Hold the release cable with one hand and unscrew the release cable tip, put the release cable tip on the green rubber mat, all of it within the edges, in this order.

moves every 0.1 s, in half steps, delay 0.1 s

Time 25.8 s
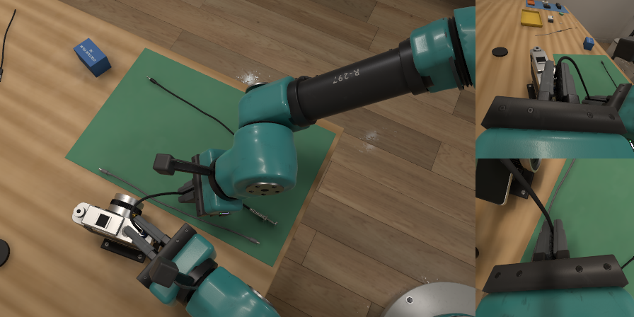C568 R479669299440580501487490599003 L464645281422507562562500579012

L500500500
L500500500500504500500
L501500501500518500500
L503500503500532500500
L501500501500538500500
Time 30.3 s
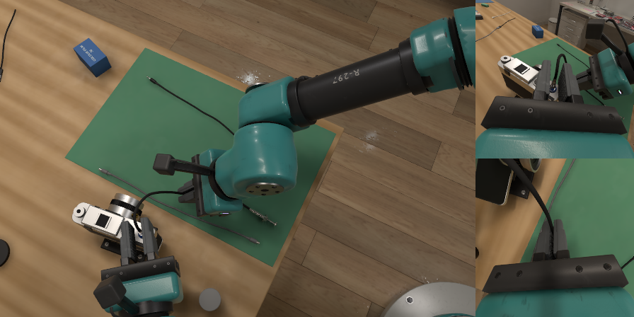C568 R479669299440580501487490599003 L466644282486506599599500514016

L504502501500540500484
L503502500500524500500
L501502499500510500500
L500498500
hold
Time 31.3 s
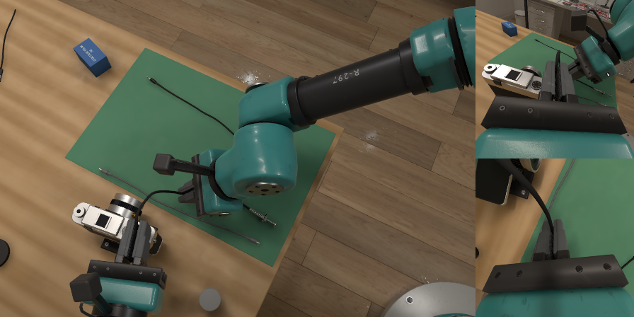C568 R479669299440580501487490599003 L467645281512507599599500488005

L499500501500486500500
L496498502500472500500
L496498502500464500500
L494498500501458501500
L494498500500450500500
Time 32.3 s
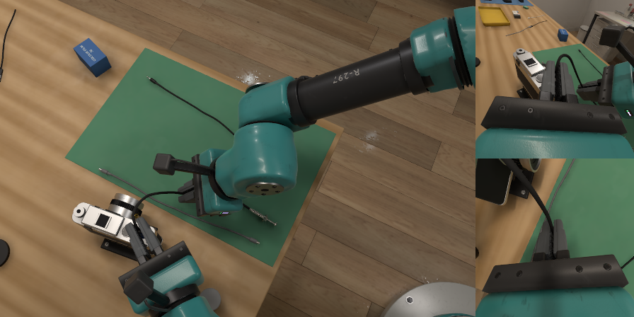C568 R479669299440580501487490599003 L465645281449506586586500551005

L497498500500460500500
L497498500500460500500
L497498500500468500510
L497498500
hold
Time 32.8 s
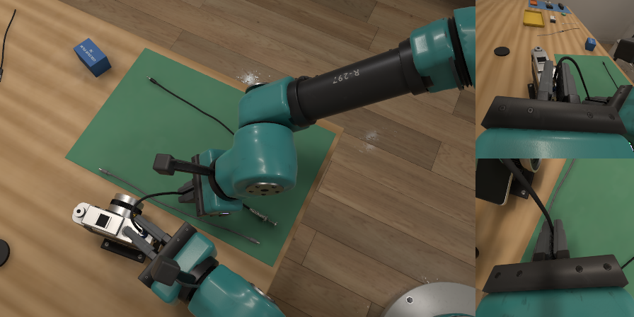C568 R479669299440580501487490599003 L464644281421507561562501579010

hold
L501500501501508499500
L501500501501524499500
L501500501500536500500
L501500501499540501500
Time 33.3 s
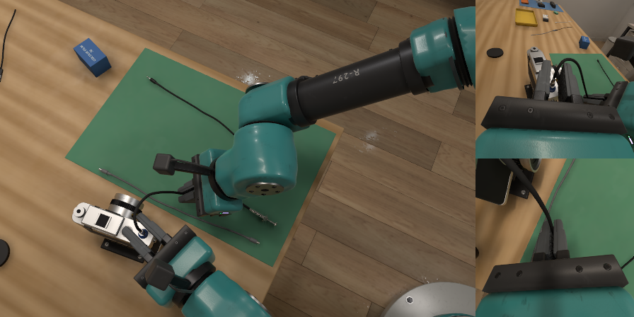C568 R479669299440580501487490599003 L464644281429507570570500571015

L503500503500540500500
L501500501500540500500
L503502503500542500500
L504502501500550500500
L504500501500558500500
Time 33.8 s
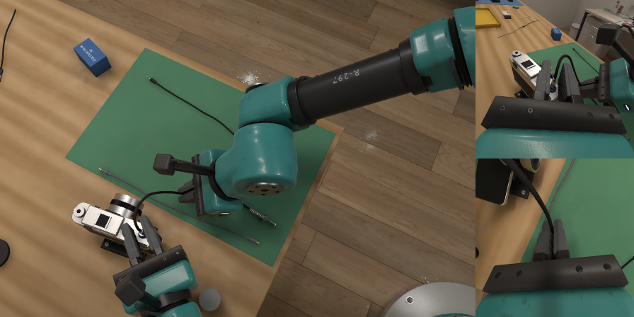C568 R479669299440580501487490599003 L465645282462506592593500538015

L504502501497558500500
L506502503497550500500
L504502501499542499485
L503502500500528500500
L503502500500512500500
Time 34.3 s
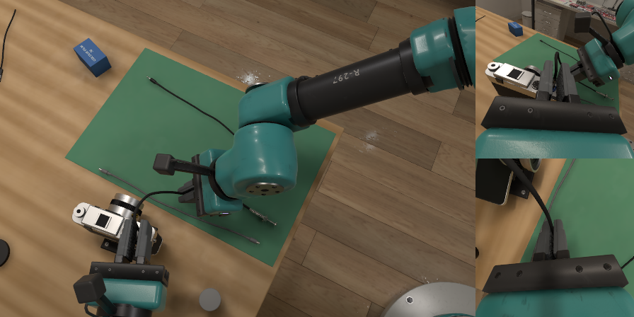C568 R479669299440580501487490599003 L467645282509507599600500491007

hold
hold
L497500500501492501500
L497500500501480501500
L496500502500468500500
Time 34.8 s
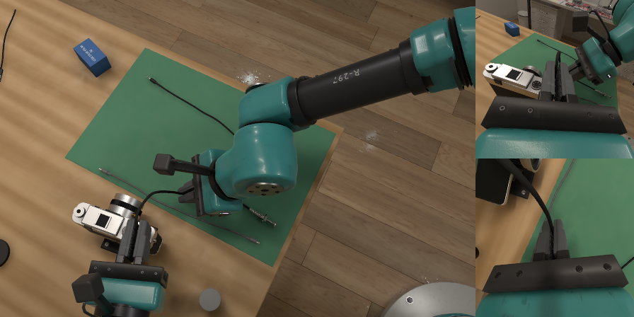C568 R479669299440580501487490599003 L467645282507507599600500493006

L494500500500458500500
L494500500500452500500
L494500500500450500500
L496500499500450500500
L496500499500452500500
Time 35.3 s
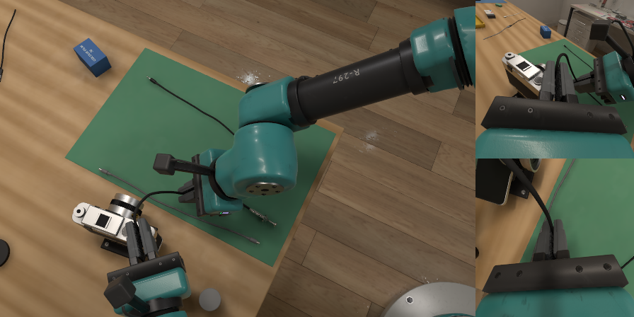C568 R479669299440580501487490599003 L466645282466506594594500534006

L496500499499454499500
L496498499499458499500
L496498499500460500500
L496498499501460499500
L496498499501464499510
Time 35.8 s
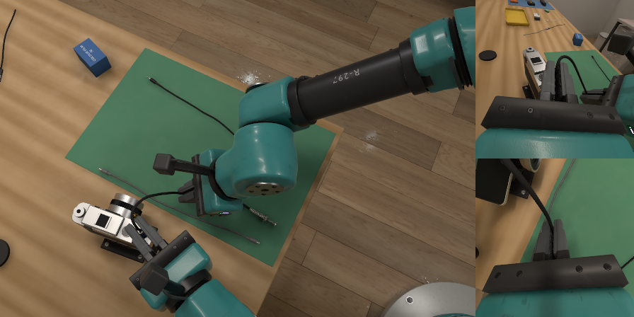C568 R479669299440580501487490599003 L465645281430507571571500570006

L497500500500478500500
hold
L500500500
L501498499500502500500
L501498501500516500500
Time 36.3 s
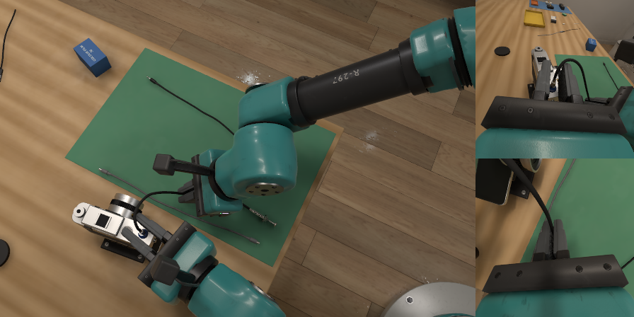C568 R479669299440580501487490599003 L464645281421507561561500579016

L503500503500534500500
L501502501500540500500
L503502503500540500500
L503500503500542500500
L503500500500542500500
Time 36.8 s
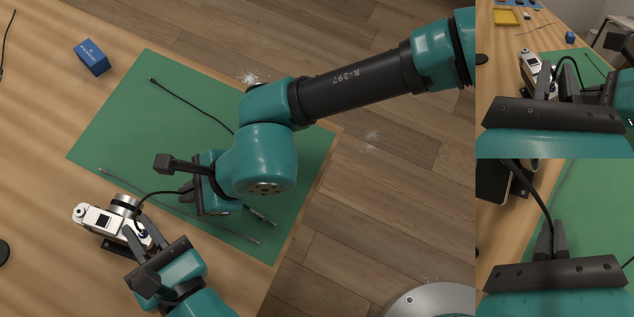C568 R479669299440580501487490599003 L465645281444506583583500556016

L501500501499546499500
L503500503499552499500
L506500503500560500500
L506504500500556500500
L504504501499544499500
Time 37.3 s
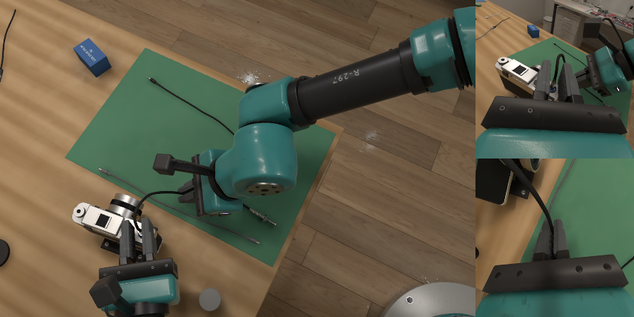C568 R479669299440580501487490599003 L466644282490506599600500510016

L503502500499534499484
L503500500500520500500
hold
hold
L499498501501494501500
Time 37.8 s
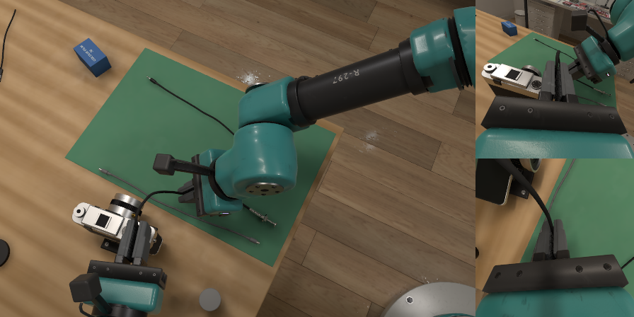C568 R479669299440580501487490599003 L467645281512507599599500488005

L499498501501484501500
L496498502501472501500
L496498502500462500500
L494498500500456500500
L494496500500452500500
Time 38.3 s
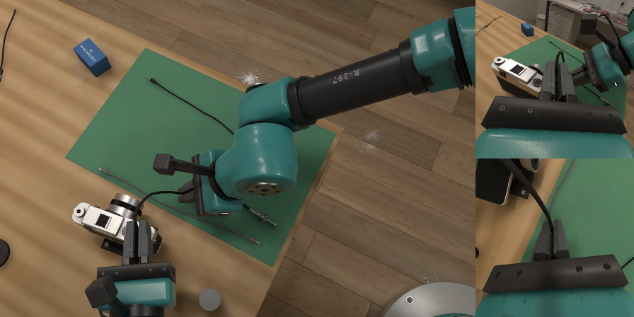C568 R479669299440580501487490599003 L466645281488507599599500512005

L494496500500450500500
L494496500500450500500
L494496500500454500500
L496496499500456500500
L497496500500460500500
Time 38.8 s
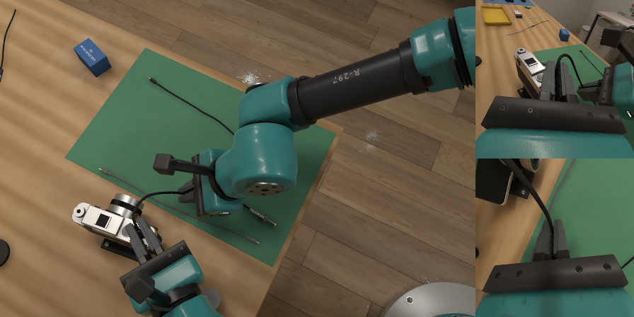C568 R479669299440580501487490599003 L465645281445507583583500555006

L497494500500460500500
L497494500501462501500
L496494499501472501500
hold
L497494500501498501500
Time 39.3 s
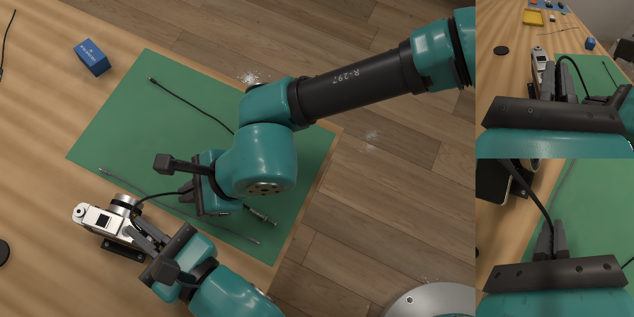C568 R479669299440580501487490599003 L464645281421508561561500579006

hold
L497494500501500501510
hold
hold
hold
hold
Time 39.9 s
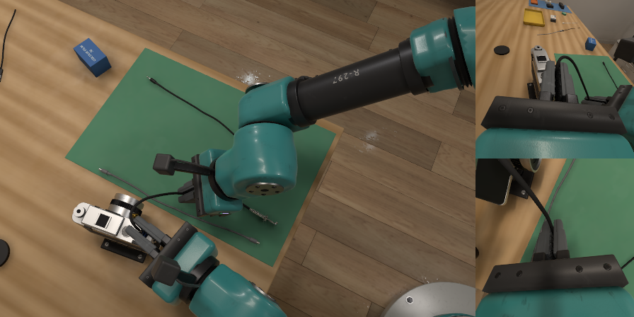C568 R479669299440580501487490599003 L464645281421508561561500579006

hold
hold
L501500501500510500500
L503502503500526500500
L503502503500536500500
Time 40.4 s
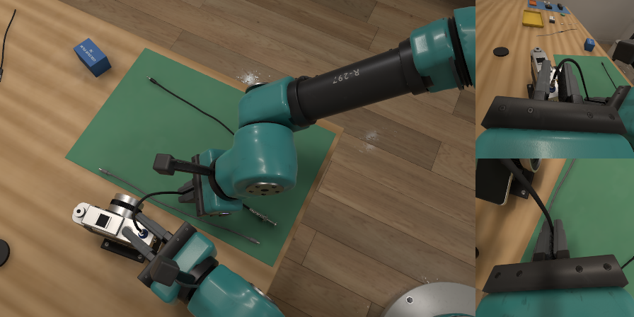C568 R479669299440580501487490599003 L464644281423507563564500577016

L503502503500540500500
L501502501500542500500
L501502501500542500500
L501502501500544500500
L503502503499550499500
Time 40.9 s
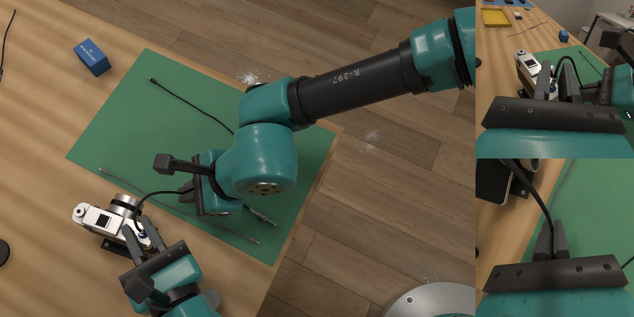C568 R479669299440580501487490599003 L465644281452506587588500548016

L506500503497558500500
L506502503499558501500
L504502501500548500500
L503502500499540499484
L503500500500526500500
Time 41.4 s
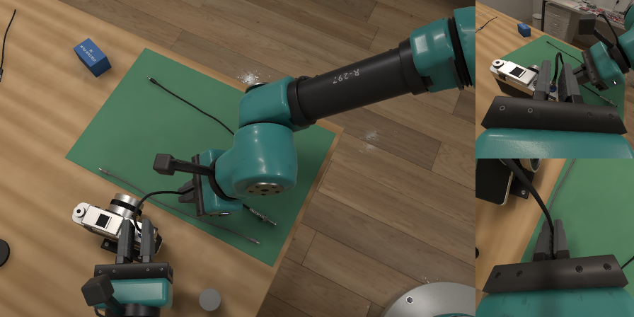C568 R479669299440580501487490599003 L466645282500507600600500500016

L503502500
hold
L500500500500498500500
L499500501500488500500
L497500500500476500500
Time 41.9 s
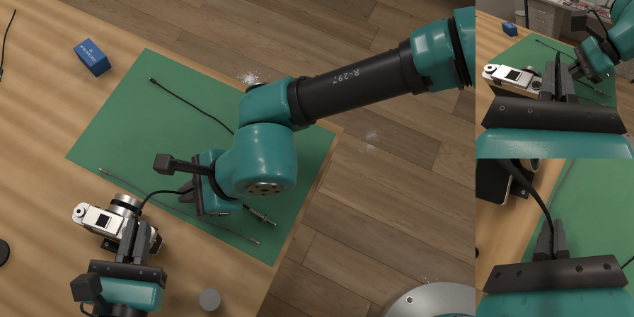C568 R479669299440580501487490599003 L467645282511507599599500489005

L496500499500466500500
L496500499500458500500
L494498500500452500500
L494498500500450500500
L496498499500450500500
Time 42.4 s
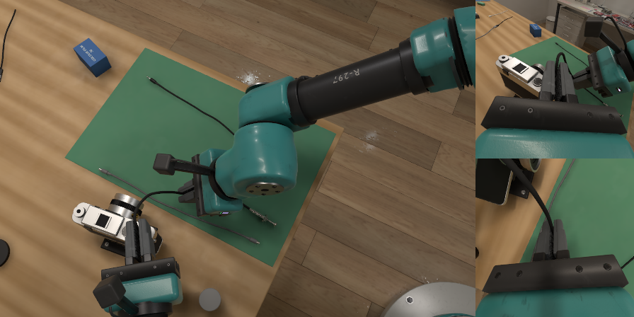C568 R479669299440580501487490599003 L466645282478507597597500522005

L496498499500452500500
L496498499500456500500
L496498499500458500500
L497498500500460500500
L496498499501462499500
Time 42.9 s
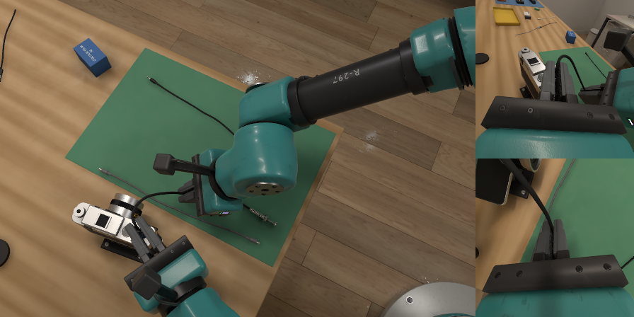C568 R479669299440580501487490599003 L465645281441507580580500559005

L496498499501466499510
L499498499500480500500
L500500500
hold
L500500503501506501500
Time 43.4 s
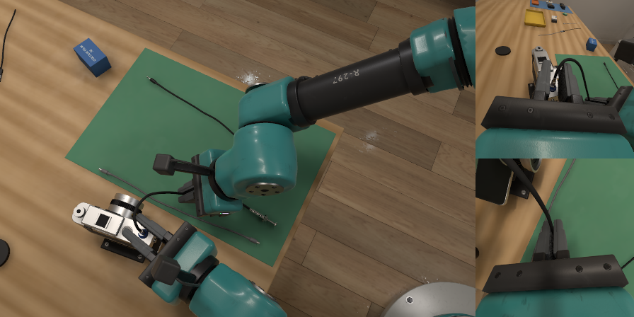C568 R479669299440580501487490599003 L464644280421507560561500580015

L501498501501522501500
L503500503500534500500
L501500501500540500500
L503502503500542500500
L500500500499542499500
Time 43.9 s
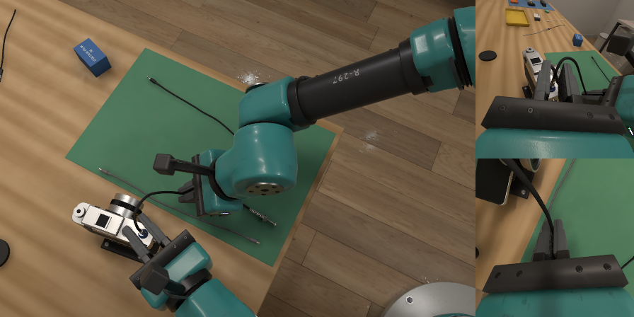C568 R479669299440580501487490599003 L465644281436506577577500564015

L503500503499542499500
L504500501500546500500
L504502501500556500500
L504502501500560500500
L504502501497552500500
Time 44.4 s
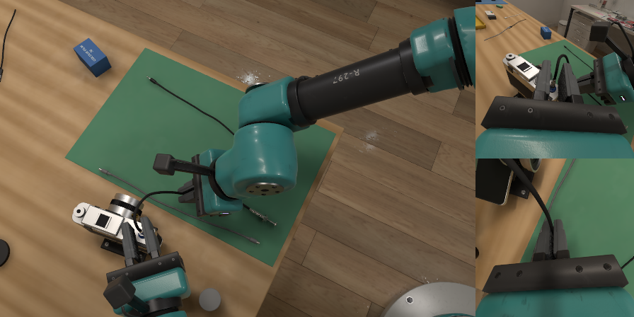C568 R479669299440580501487490599003 L466644282476506597597500524015

L504500501497542500500
L504500501500532500485
L503504500
L500500500500504500500
hold
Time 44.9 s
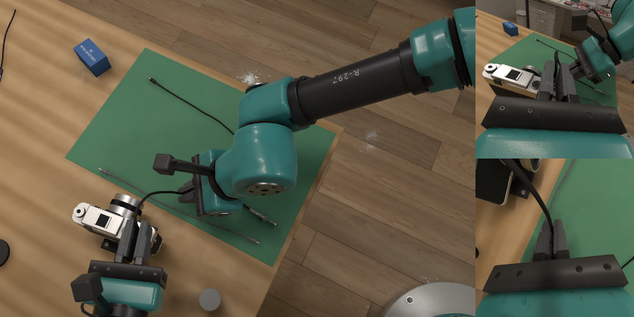C568 R479669299440580501487490599003 L467645281511507599599500489007

L499498501503494500500
L497498500503480500500
L497498500500470500500
L494498500500462500500
L494498500500454500500
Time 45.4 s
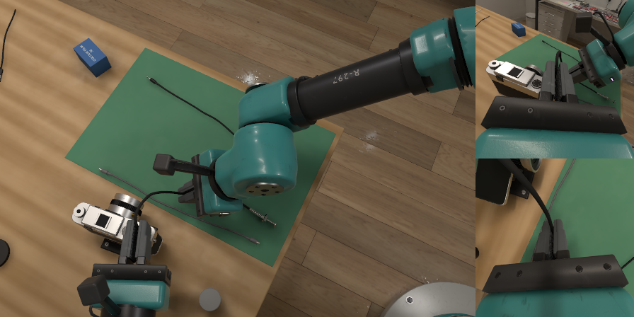C568 R479669299440580501487490599003 L466645282499507600600500501006

L494498500499450501500
L494498500500448500500
L496498499500452500500
L496498499500454500500
L496498499500458500500
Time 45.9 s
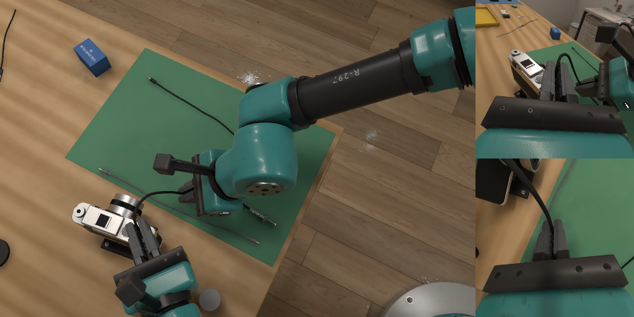C568 R479669299440580501487490599003 L465645281455506589589500545006

L497498500500460500500
L497496500500462500500
L497496500500462500510
L496498499501474499500
hold
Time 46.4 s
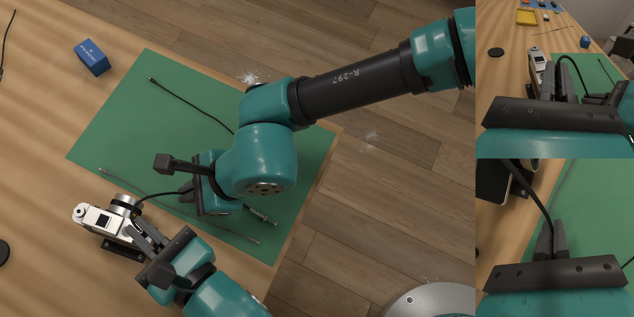C568 R479669299440580501487490599003 L464645281423507564564501577006

hold
hold
L503500503500514500500
L503500503500530500500
L503500500500538500500
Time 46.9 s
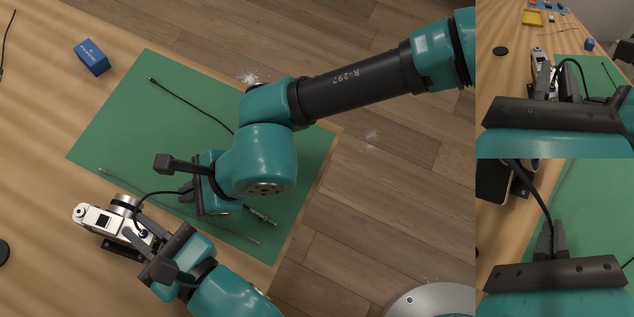C568 R479669299440580501487490599003 L464645281422507562562500578016

L503500503500540500500
L503500503499542501500
L501502501499542501500
L501502501500544500500
L504500501500552500500
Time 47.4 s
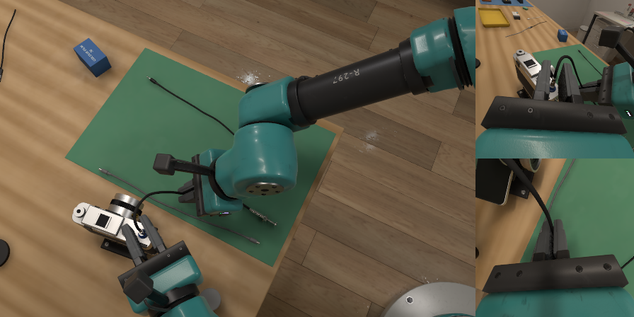C568 R479669299440580501487490599003 L465644281453506588588501547016

L504498501499560499500
L504502501499558499500
L504504501499546499500
L504504501500536500484
L504500501500522500500
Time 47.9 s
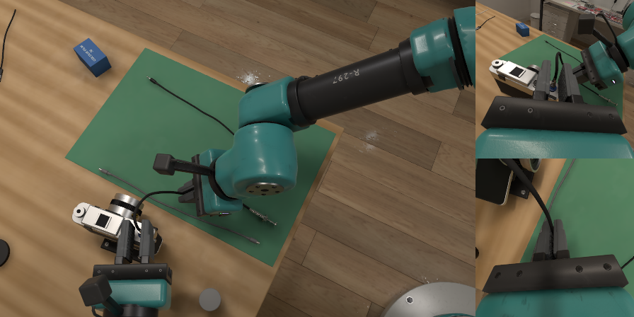C568 R479669299440580501487490599003 L466645281502507600600500498016

hold
hold
hold
hold
L497498500501486501500
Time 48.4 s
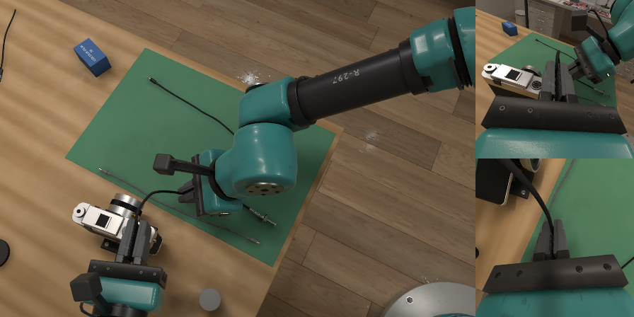C568 R479669299440580501487490599003 L467645282511507599599500489005

L497498500501474501500
L496498499500464500500
L496498499500456500500
L494498500500452500500
L496498499500450500500
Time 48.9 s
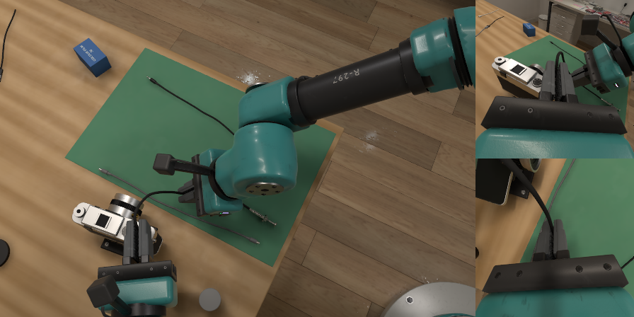C568 R479669299440580501487490599003 L466645282490507599600500510005

L496498499500450500500
L496498499500452500500
L496498499500458500500
L497498497500460500500
L497498500500460500500
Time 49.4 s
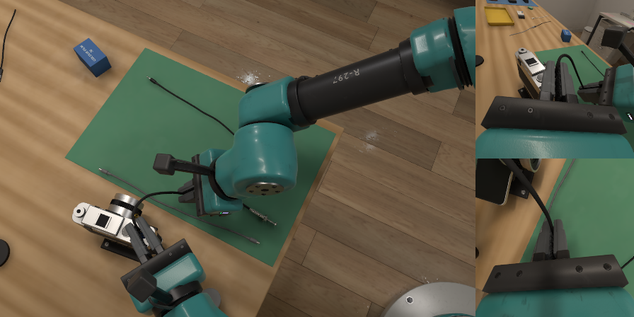C568 R479669299440580501487490599003 L465645281443507582582500557005

L497496500501462499500
L497498497501468499510
hold
hold
L500500500501500501500
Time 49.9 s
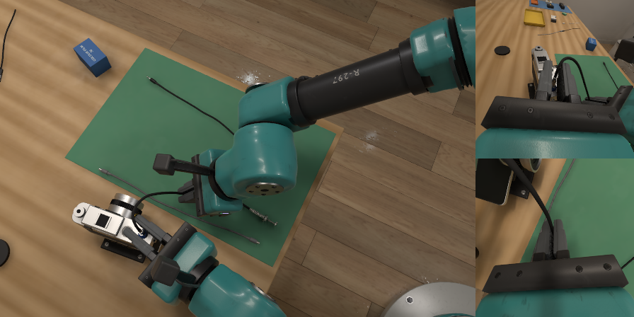C568 R479669299440580501487490599003 L464645280421507561561500579015

L501500501501508501500
L502500504500524500500
L503500503500536500500
L503500503500540500500
L501500501500542500500
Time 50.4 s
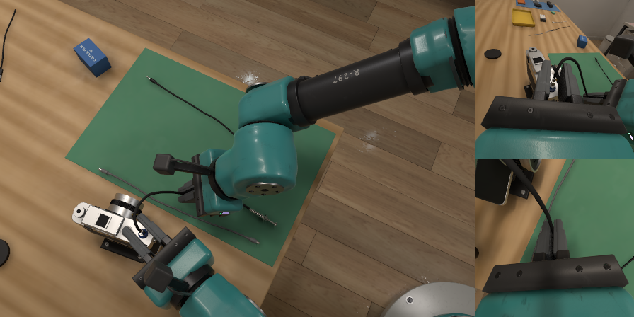C568 R479669299440580501487490599003 L465644281431506572572500569015

L501500501500542500500
L503502503497542500500
L504502504497548500500
L504500501500558500500
L504502501500560500500
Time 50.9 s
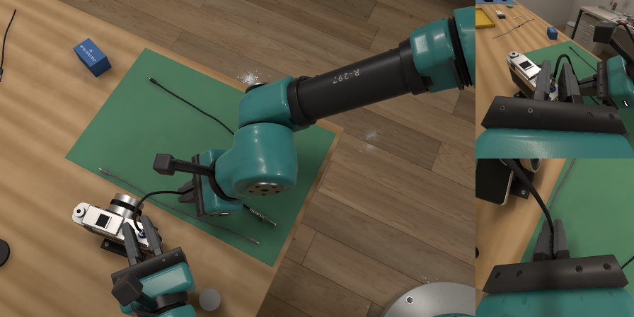C568 R479669299440580501487490599003 L465644282467506594594501533015

L504502501499550499500
L504502501499540499485
L503502500500528500500
L503502500500512500500
hold
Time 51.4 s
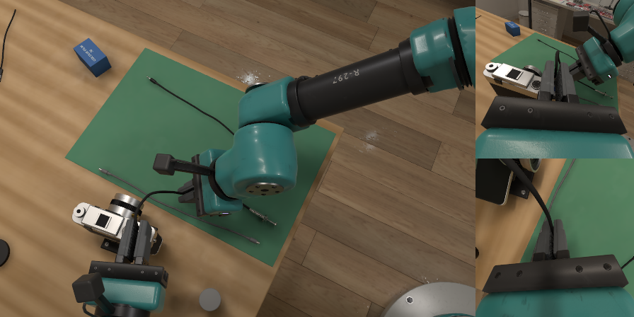C568 R479669299440580501487490599003 L467645282510507599599500490006

hold
L500500500501492501500
L497500500501480501500
L497498500500468500500
L496498499500460500500
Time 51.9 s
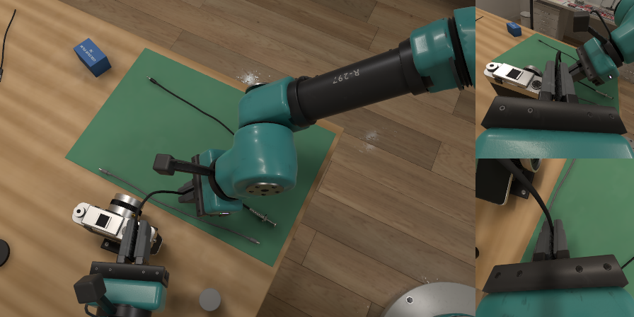C568 R479669299440580501487490599003 L467645282507507600600500493006

L496498499500454500500
L496498499500448500500
L496498499500450500500
L496498499500452500500
L496498499500456500500
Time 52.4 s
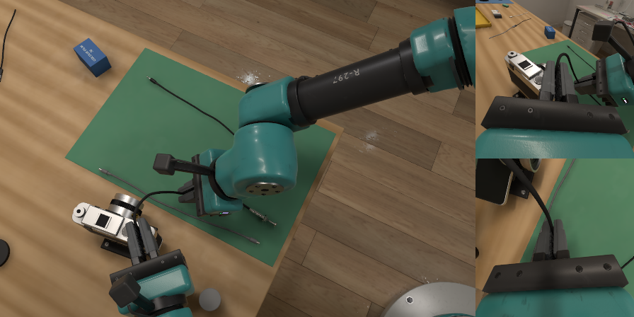C568 R479669299440580501487490599003 L465645281461506592592500539006

L497498497500460500500
L497498497501462499500
L497498500501460499500
L499498499500462500510
L499498499500478500500
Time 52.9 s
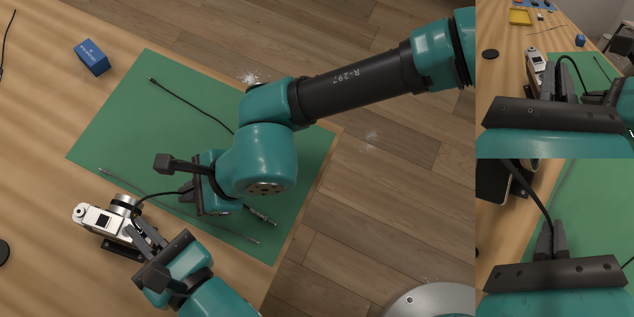C568 R479669299440580501487490599003 L465645281430507572572500570006

hold
hold
L500500500500502500500
L500500503500516500500
L503500503501532501500
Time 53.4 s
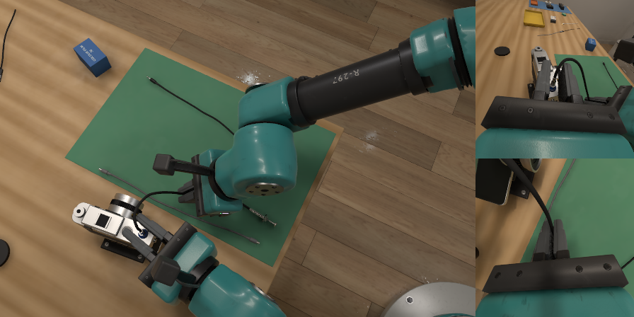C568 R479669299440580501487490599003 L464644281421507561561500579016

L501502501500540500500
L503500503499542499500
L501500501500542500500
L501502501500542500500
L503502503499546499500
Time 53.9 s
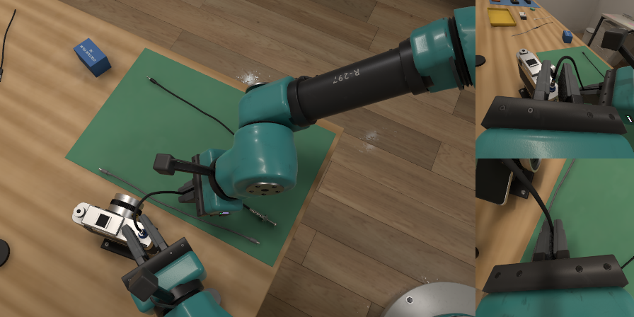C568 R479669299440580501487490599003 L465644281448506585585500553016

L506500503500554500500
L504500501500560500500
L504502501499554499500
L504502501497544500500
L506502500500534500484
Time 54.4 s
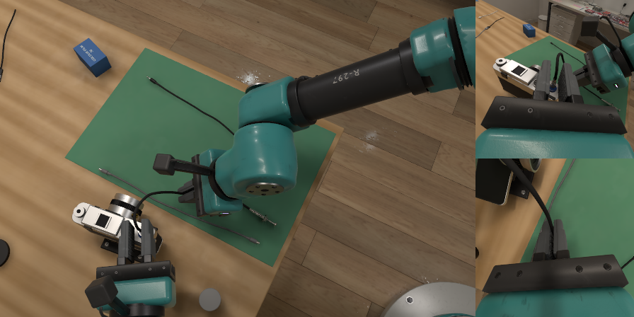C568 R479669299440580501487490599003 L466644282495506600600500505016

L503502500500518500500
L500500500500506500500
hold
L499500501500496500500
L499500501500484500500
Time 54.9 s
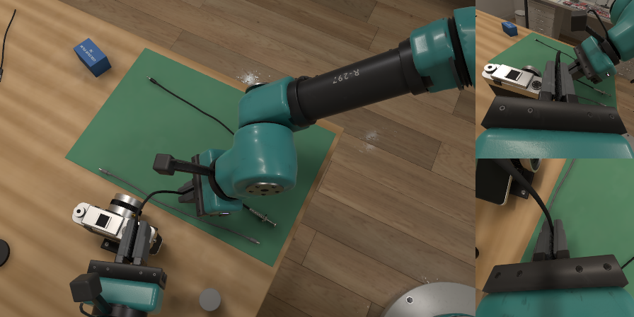C568 R479669299440580501487490599003 L467645281512507599599500488005

L497500500501472501500
L497500500501462501500
L494498500500456500500
L494498500500452500500
L494498500500450500500
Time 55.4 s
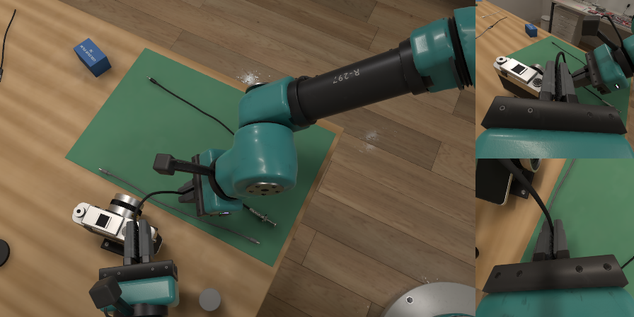C568 R479669299440580501487490599003 L466645281483506598599500517005

L496498499500450500500
L496498499500452500500
L496498499500458500500
L497496500501462499500
L497496500501460499500
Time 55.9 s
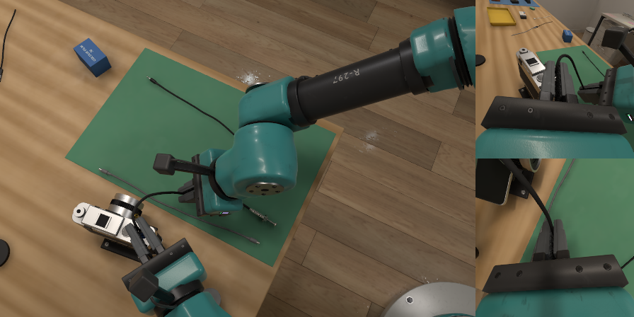C568 R479669299440580501487490599003 L465645281444507583583501556005

L497496500500460500500
L496496499500472500500
L497496500501488501500
hold
hold
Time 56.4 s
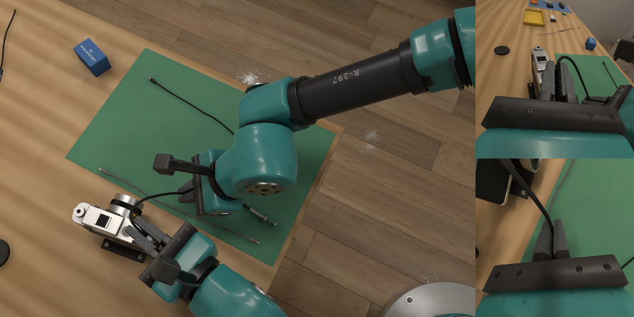C568 R479669299440580501487490599003 L464645281421507561561500579006

L497496500501500501510
hold
hold
hold
L501500501500504500500
